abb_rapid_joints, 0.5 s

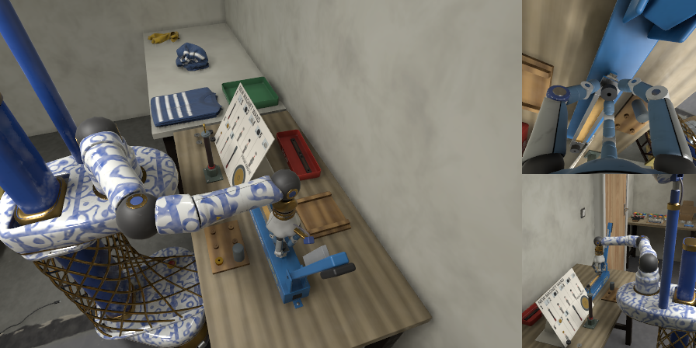R joints 78 89 85 87 -90 85 -167, 488 -309 867, 0 -1 -100, -100 7 0, 31, tips 0 -24 146, 21 12 146, -20 12 146. Torso joints 584. Base. Camera 294 -781 1642, 20 70 -69, 95 -30 -2
MoveAbsJ [78.3,89.3,85.0,87.5,-89.6,85.1,-166.7], vmax, fine, tool0;
g_MoveTo 31.2;
Set_thumb [0.0,-23.8,146.5];
Set_index [20.5,11.7,146.4];
Set_middle [-20.2,11.6,146.3];
Set_torso [584.1];
Set_base [0.0,0.0,0.0];

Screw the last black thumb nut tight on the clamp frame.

MoveAbsJ [78.3,89.2,85.4,87.5,-89.5,85.5,-162.2], vmax, fine, tool0;
g_MoveTo 8.1;
Set_thumb [0.0,-15.3,145.6];
Set_index [12.3,7.0,144.4];
Set_middle [-12.4,7.2,144.5];
Set_torso [582.0];
Set_base [0.1,-0.1,0.0];
